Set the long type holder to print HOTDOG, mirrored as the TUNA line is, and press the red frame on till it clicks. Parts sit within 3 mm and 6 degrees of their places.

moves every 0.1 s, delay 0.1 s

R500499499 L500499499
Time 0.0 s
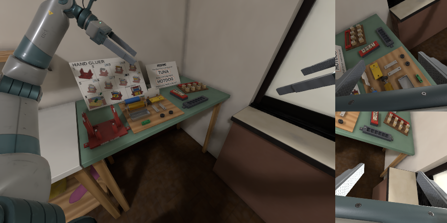C535 R606536347482566573582469548128e660548251 L464526393572567518518507402128e378542336 E520535

B501499503
B504497511
B509495522
B513493532
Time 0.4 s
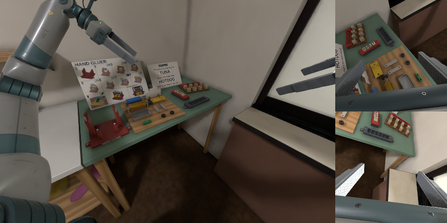C535 R606535347482566573582469548128e660548249 L464526394572567518518507402128e379542337 E520535

B517491542
B521488552
B524487560
B526486566
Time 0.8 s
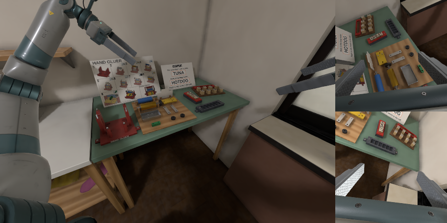C535 R606536347482566573582469548128e659548246 L464526394572567518518507402128e380542338 E520535

B528485571
B530484575
B532483578
B532483579
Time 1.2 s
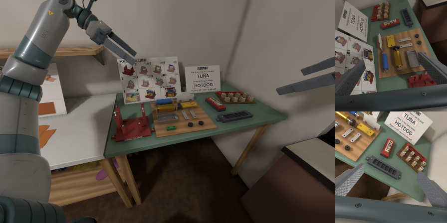C535 R606536347482566573582469548128e659548245 L464526394572567518518507402128e380542338 E520535

B531484578
B530485575
B529485572
B526486567
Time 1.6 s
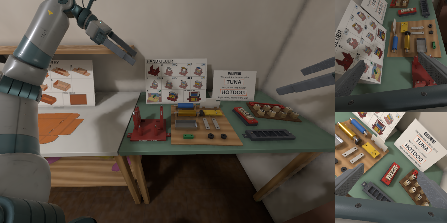C535 R606536347482566573582469548128e659548245 L464526393572567518518507402128e380542338 E520535

B523487560
B520488551
B517490542
B513493533
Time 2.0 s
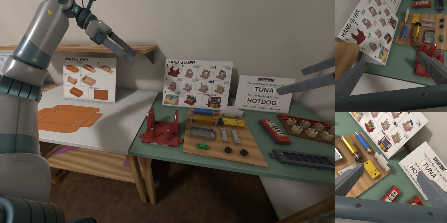C535 R606536346482566573582469548128e659548247 L464526393572567518518507402128e379542337 E520535

B509495522
B504497511
hold
hold
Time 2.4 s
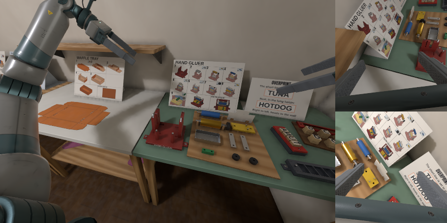C535 R606536346482566573582469548128e660548250 L464526393572567518518507402128e378542335 E520535

hold
hold
hold
hold
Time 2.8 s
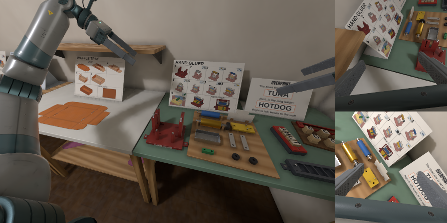C535 R606536347482566573582469548128e660548251 L464526394572567518518507402128e378542336 E520535

hold
E497500
E481497
E453492
E419486
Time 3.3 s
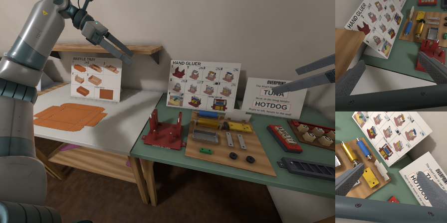C535 R601536351479566572580469551128e659548257 L457526392571567521522507403128e374542330 E518535

E390481
E370478
E362476
E369478
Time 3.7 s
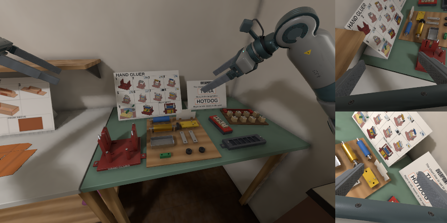C530 R536537382449566555548469582128e630549325 L389528354554567551564507423128e342543261 E491530

E389481
E421486
hold
hold
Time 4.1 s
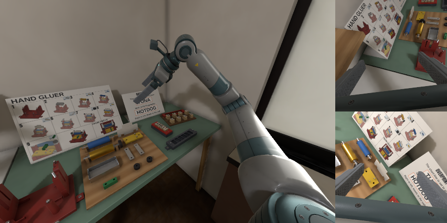C526 R465539381430566527507469595128e574551372 L346529291526567570591507460128e345545187 E465526

hold
hold
hold
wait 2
R507501511498506501500
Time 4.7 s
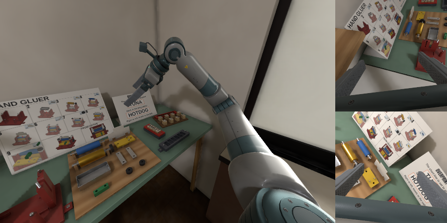C525 R459539379429566524503469595128e569551374 L344530284523567571593507463128e347545181 E462525

R514503523497514501500
R525506539494523502500
R534508547493529503500
R541511552492533504500
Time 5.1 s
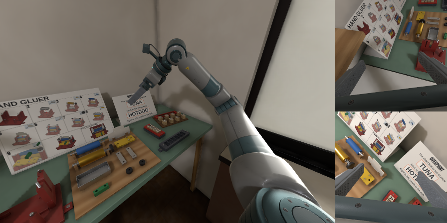C525 R464541388433566533521474594128e571552374 L344530284523567571593507463128e347545181 E462525

R545512551492534503500
R548513548491534503500
R551514544491534503500
R555516540492535503500
